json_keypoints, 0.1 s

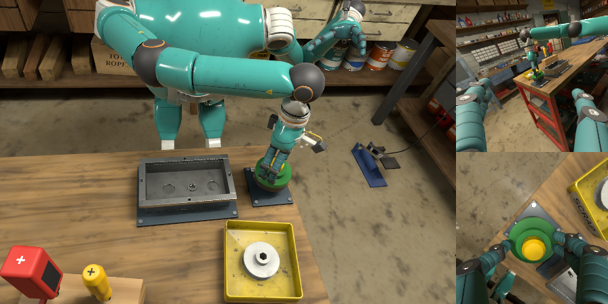R 540 137 88, 4 3 -100, 73 -68 1, 66, tips 0 -42 145, 12 41 147, -12 41 147. L 216 375 198, 81 -58 -7, -56 -74 -37, 126, tips 0 75 145, 12 -74 147, -12 -74 147. Base. Camera 958 -128 665, -62 20 -76, 17 98 13
{"right": {"points": [534.5, 134.0, 208.0, 508.5, 166.4, 87.6, 571.0, 107.9, 88.8], "thumb": [0.0, -41.7, 144.9], "index": [11.5, 40.8, 146.5], "middle": [-11.5, 41.2, 146.6]}, "left": {"points": [119.4, 445.4, 206.0, 175.2, 321.4, 170.6, 257.7, 429.1, 224.8], "thumb": [0.0, 75.2, 145.4], "index": [11.5, -74.1, 146.5], "middle": [-11.5, -74.1, 146.5]}, "base": [0.0, 0.0, 0.000]}

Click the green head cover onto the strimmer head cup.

{"right": {"points": [535.4, 133.5, 225.0, 509.2, 166.0, 104.6, 572.0, 107.3, 105.8], "thumb": [0.0, -42.5, 145.9], "index": [11.5, 40.5, 146.5], "middle": [-11.5, 40.8, 146.6]}}
